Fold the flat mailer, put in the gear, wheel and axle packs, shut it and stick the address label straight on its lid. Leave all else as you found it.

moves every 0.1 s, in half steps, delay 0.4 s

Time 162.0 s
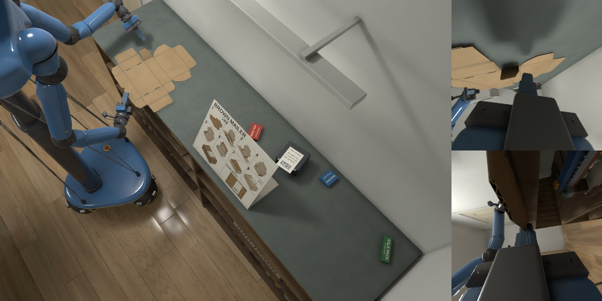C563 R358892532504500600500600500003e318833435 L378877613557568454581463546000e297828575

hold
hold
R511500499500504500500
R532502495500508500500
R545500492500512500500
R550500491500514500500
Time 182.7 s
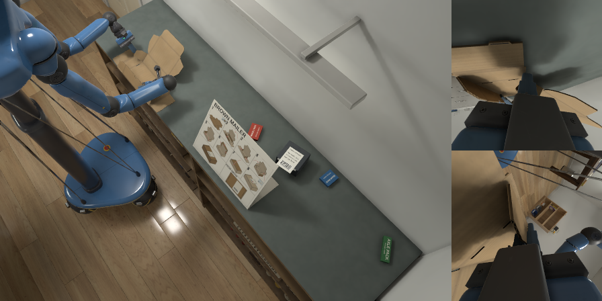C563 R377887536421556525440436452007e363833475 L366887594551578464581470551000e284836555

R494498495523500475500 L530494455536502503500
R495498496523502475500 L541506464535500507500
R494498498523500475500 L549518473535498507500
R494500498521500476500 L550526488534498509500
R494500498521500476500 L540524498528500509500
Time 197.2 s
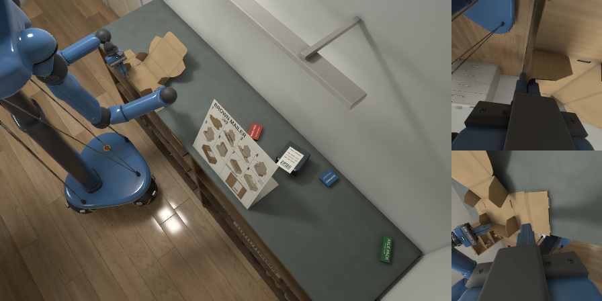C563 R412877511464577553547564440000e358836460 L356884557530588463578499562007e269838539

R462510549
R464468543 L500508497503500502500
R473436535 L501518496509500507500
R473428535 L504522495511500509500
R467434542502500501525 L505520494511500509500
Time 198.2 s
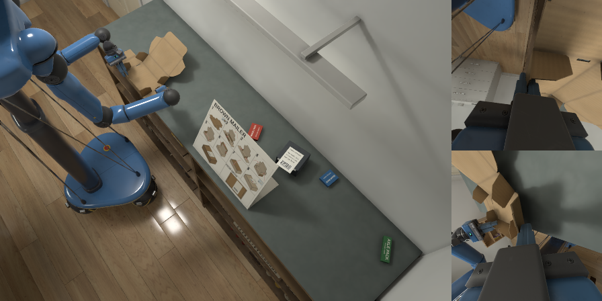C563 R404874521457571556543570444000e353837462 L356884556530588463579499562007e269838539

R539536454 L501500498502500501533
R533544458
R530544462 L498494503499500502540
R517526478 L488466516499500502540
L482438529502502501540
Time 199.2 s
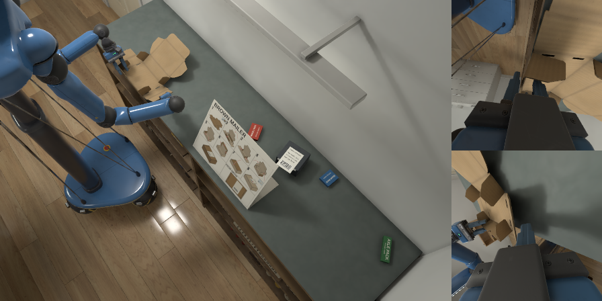C563 R410881512456571556544571444000e358836461 L354876561528589464579500561044e272838541

L539494554524502524493
R498500499 L538494553524502524500
L536494548524500521500
L522496530516500512500
L507498511505500504500
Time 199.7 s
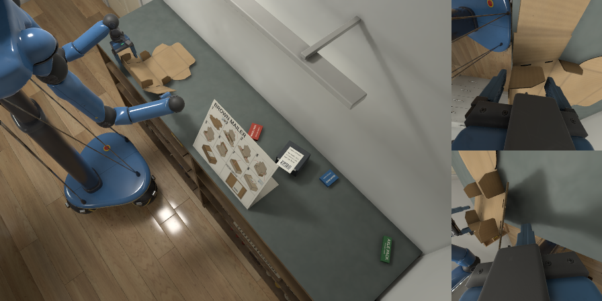C563 R411882512457571555544570444000e358836461 L363872575509598483579503561076e291836551

hold
hold
hold
hold
R516492492500512510510 L494478495507500491500
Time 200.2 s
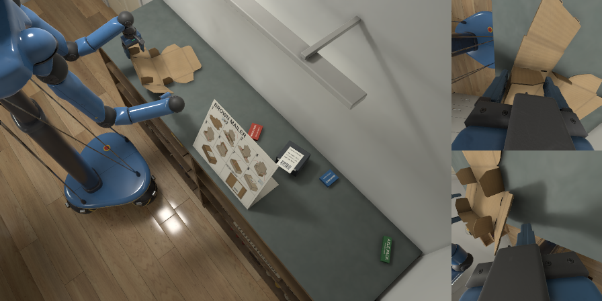C563 R411882512456571555544570444000e358836461 L369871584496600497579505561076e301833554

R532486485500524520513 L489456491515500481500
R527480485500526523500 L490450490517500478500
R515476491500526523518 L495452493519500476500
R500474500499528524500 L497452498519500476500
R492470507499528524505 L497456500516500480500
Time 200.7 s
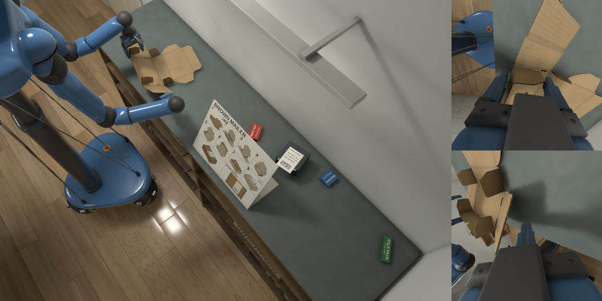C563 R413881511456569558536572441000e361835460 L368868583501600501579499561076e296834551

R487468507500526523500 L499474502510500487500
R487468507500526523505 L499492502
R487470510500526523500
R488472509500524523500
R492482504500514513500
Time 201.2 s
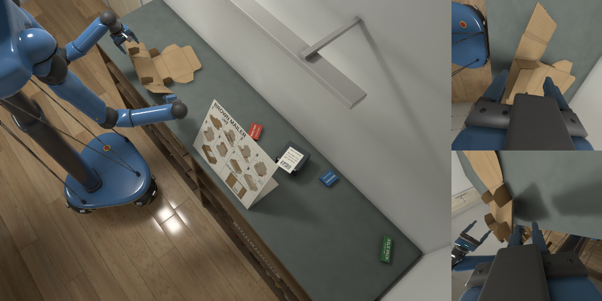C563 R415873511459559569503577436023e359836459 L367855582522596516576473559076e288837547

hold
hold
R500500500502500501500
hold
hold
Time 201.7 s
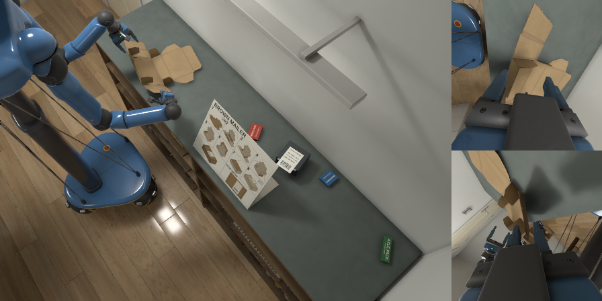C563 R412867512463553576478575437028e354837458 L367855582522596517576472559076e288837547

R488514521500502500497
R477530543501502498496
R470536550503502500500
R474532546
R485520526501502498500
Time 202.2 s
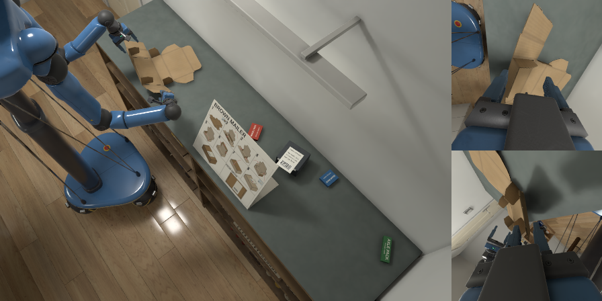C563 R412867513463552577477575438028e353837458 L367855582522596517576472559076e288837547

R497506508
hold
R501498498500500500476
hold
hold
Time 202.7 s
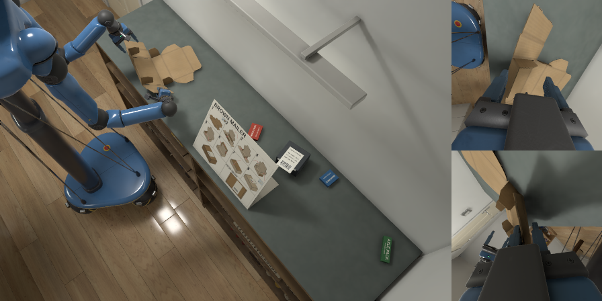C563 R406875523465551578477576439024e349838459 L367855582522596517576472559076e288837547

hold
R500500500501500498500
R498502499504494488500
R495506496509488479500
R495508496510486475500
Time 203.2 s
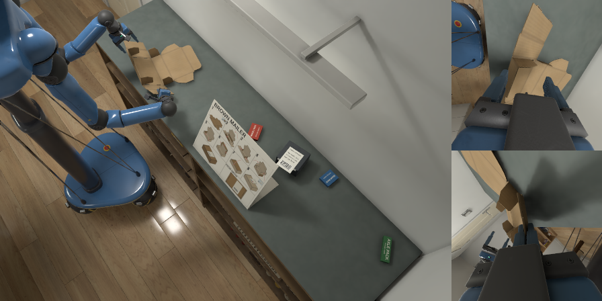C563 R406875523465551578477576439007e349838459 L367855582522596517576472559076e288837547

R497510495511486473500
R497510495511486473500
R497512495511486473500 L500502500499500502500
R498512496513486474500 L502520501493500509500
R501512496513486474500 L503538505485498519500
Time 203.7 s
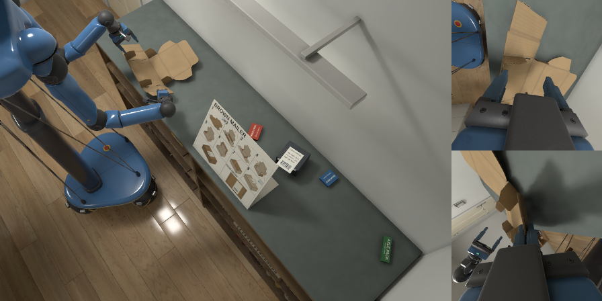C563 R405877522467552579498583444007e347838458 L367855582522596517576472559076e288837547

R501512496513486474500 L505546509483498522500
R500512497513488477500 L505546509483500522500
R501508498508492486500 L504546508483500522500
L502542507484498520500
L502524504490498513500
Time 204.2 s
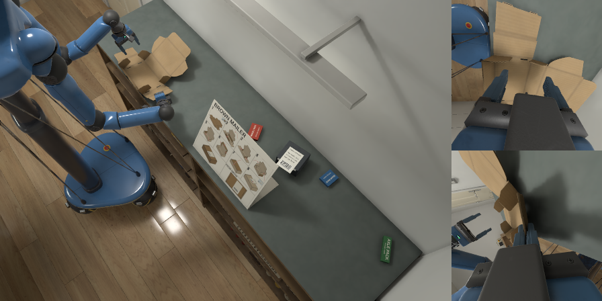C563 R405880521469551580527586456007e346838458 L367862583511599508578487561076e293835550

L500506500
hold
hold
hold
hold
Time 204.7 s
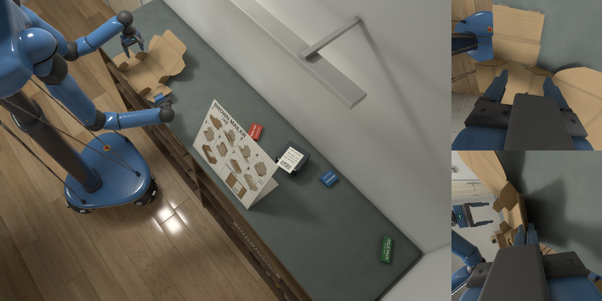C563 R405881521469550581533585460007e346838458 L368871585496600497578505563076e301833554

L492512497500498500508
L487522494501496498500
L489524494
L494520495499500502500
L492510494
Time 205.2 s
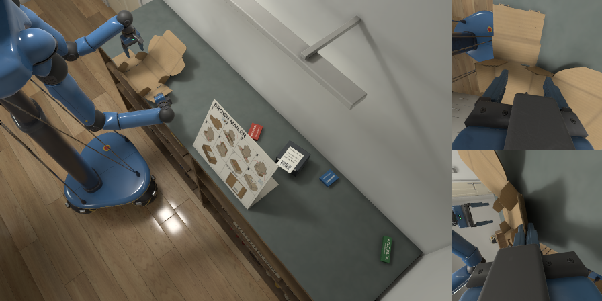C563 R405881521469550581533585460007e346838458 L368872584496600497577505563076e299833554

L486506489
R500500500 L481508485500500500500
L478508483500500500488
L478512480501500498500
L481514482504500495473
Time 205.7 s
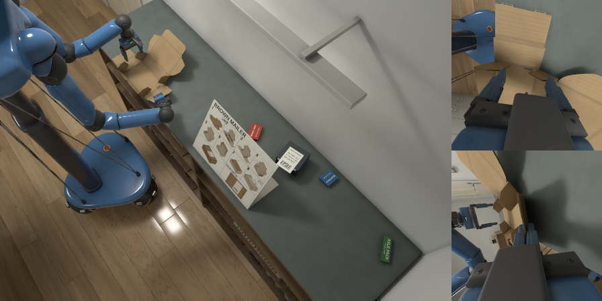C563 R405881521469550581533585460007e346838458 L365875583497600498577504564084e296834552

L487514487
L492510494499500502467
L497510495
L498510496499500502480
L497512495
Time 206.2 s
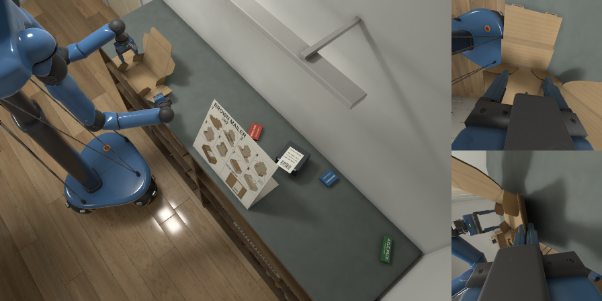C563 R405881521469550581533585460007e346838458 L360877579501600501577499564060e288836548

L497510495498500499492
L497514495
L497516495
L497520495
L497522495
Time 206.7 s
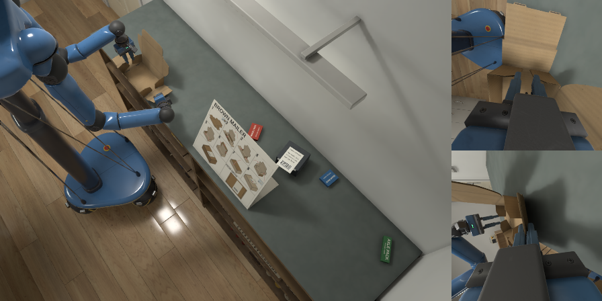C563 R405881521469550581533585460007e346838458 L360879578501600500577499564019e287837547

hold
L495520496498500503500
hold
hold
L495522496499500502492
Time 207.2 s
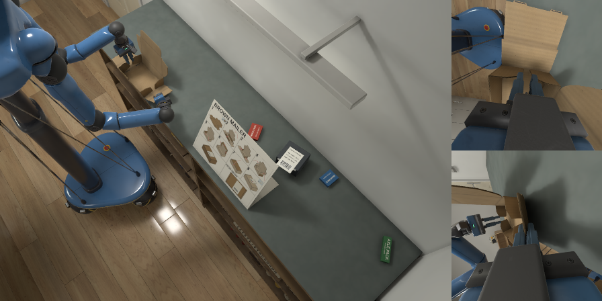C563 R405881521469550581533585460007e346838458 L360879578502600501577498564017e287837547

L495522496499500502483
L494524495
L494526495
L495518496
L497512498
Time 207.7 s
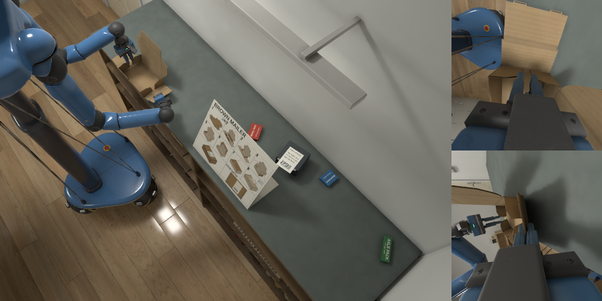C563 R405881521469550581533585460007e346838458 L360879578501600502577498564016e287837547

hold
hold
R502500501500502500511
hold
hold
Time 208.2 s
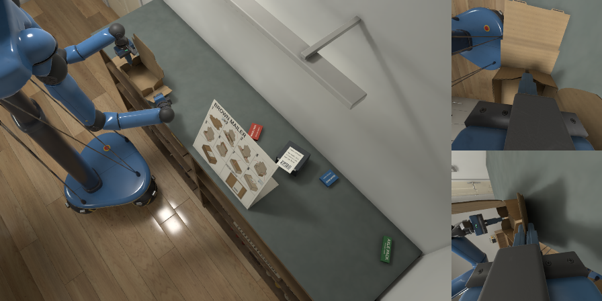C563 R405881521469550581533585460007e346838458 L360882577501600501577499564000e286837547

L497512498
R501498496500500500500
R511482470494496501500
R523468445490492500492
R532476446486488499500
R534496463481486498488
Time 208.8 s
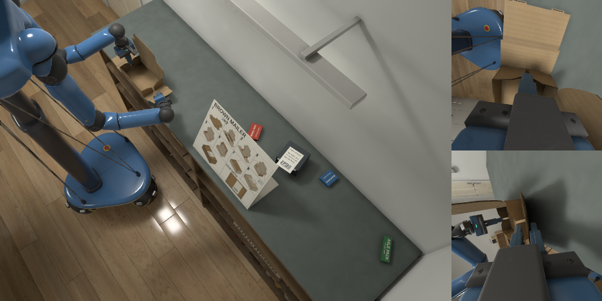C563 R405881520469550581533586460018e346838457 L360882577501600501577499564000e286837547

R536516480478482498500
R531528496476480499495 L497512498
R508524519476482499500
R482510539478484498500 L497512498497500500510
R468478544486490499500 L497510498497500500507
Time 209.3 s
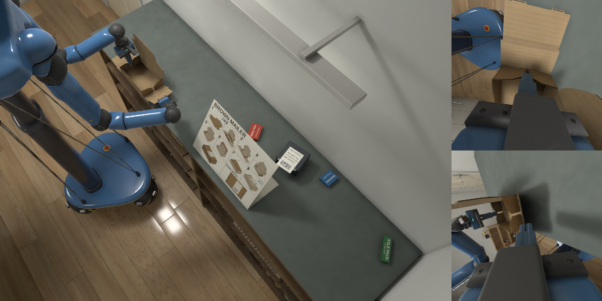C563 R413878509461561569539579452002e357836458 L360882577501600501577499564000e286837547

R464448543496496499510
R460448547500500500500
R457460555500500500534 L497514498
R450482560502500501500
R449500562500500500536
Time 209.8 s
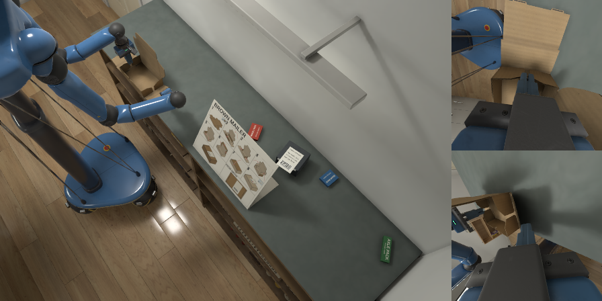C563 R409875518454571553546570446000e360835463 L360881577501600501577499564002e287837547

R458506551491500493500
R470504538481500485518
R479512527475500480500
R484524520475500477506
R486530517475500477500
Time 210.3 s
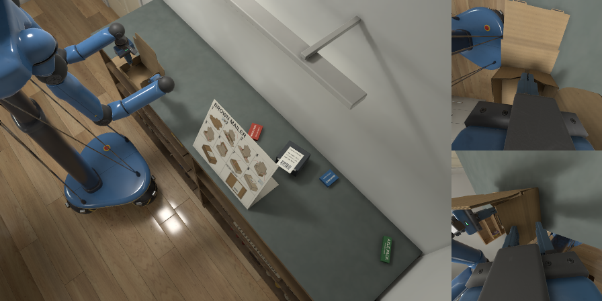C563 R396871533457574551548567444045e353837464 L360881577501600501577499564002e286837547

R488532516473500476496
R492534514473500476500
R497534508475500480500
R498522503484500488500
hold
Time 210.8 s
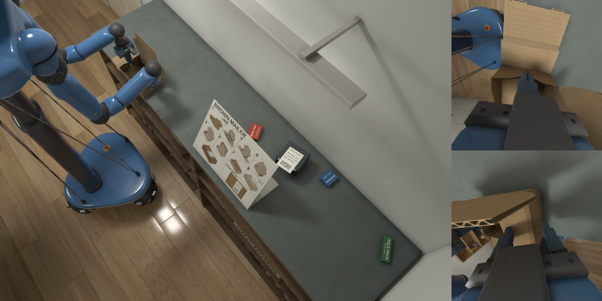C563 R391877538475592530559540430061e349837466 L360881577501600501577499564002e286837547

hold
R503500500
hold
hold
R504514498487500490489
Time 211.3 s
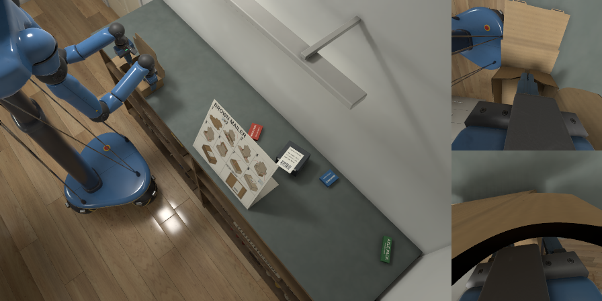C563 R390881540484597519562525426057e349837468 L360881577501600501577499564002e286837547

R507526495476500481468
R509530492476500479500
R511528489478500480460
R511520486484500488460
R510510487495500496461
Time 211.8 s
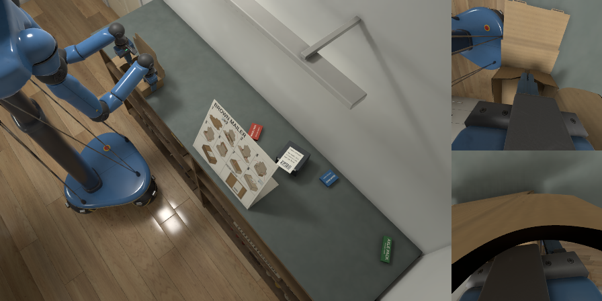C563 R391884539491599511564514424057e349837470 L360881577501600501577499564002e286837547

R507504491
hold
hold
hold
R503506500496500499500
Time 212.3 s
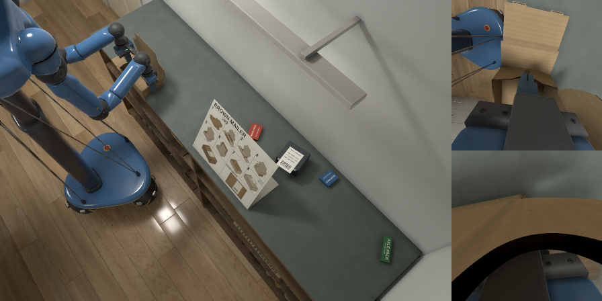C563 R393887536499600502565502424015e348837470 L359881577501600501577499564002e286837547

hold
hold
R501506498497500500540
R501506498497500500540
R501506498497500500540
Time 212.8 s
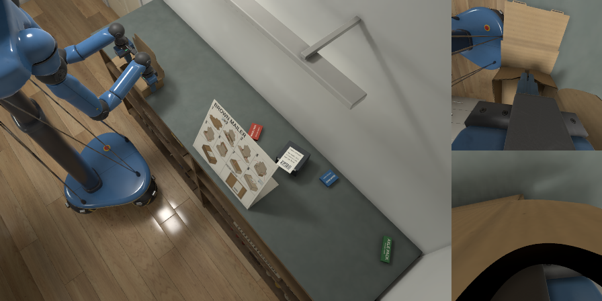C563 R393887536500600501565501424014e349836470 L359881577501600501577499564002e286837547

R501506498497500500540
R501506498497500500540
R501506498497500500540
R502504501498500499540
R502500501498500499540
R500500500500500500531
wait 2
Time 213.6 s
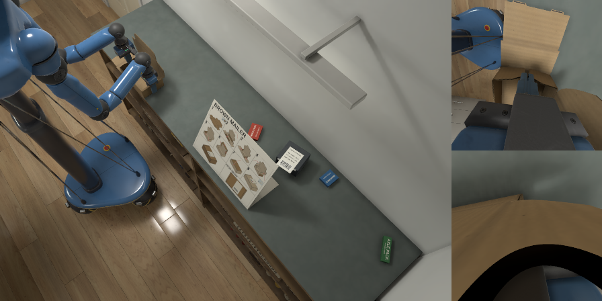C563 R394888536500600500565500424042e349837470 L359881577501600501577499564002e286837547

hold
hold
hold
R502498501500500503500
R502488501510500510500
